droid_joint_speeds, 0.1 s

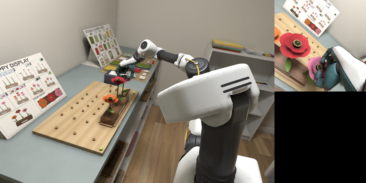R joints -11 119 57 -24 58 128, 542 -557 196, 3 2 -100, 97 23 3, 15, tips 18 26 107, 17 68 108, 6 44 73, -10 41 63, -21 39 58. Torso joints 178. Base. Camera 149 252 618, 31 -82 -49, -91 -41 11

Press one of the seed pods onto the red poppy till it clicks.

[0.00, 0.03, -0.04, 0.03, 0.04, 0.00, 0.84, 0.000, 0.000, 0.000, 0.000, 0.000, 0.000, 0.000, 0.000, 0.000, 0.000, 0.000, 0.013, 0.000, 0.000, 0.000, 0.000, 0.000, 0.000, 0.00]
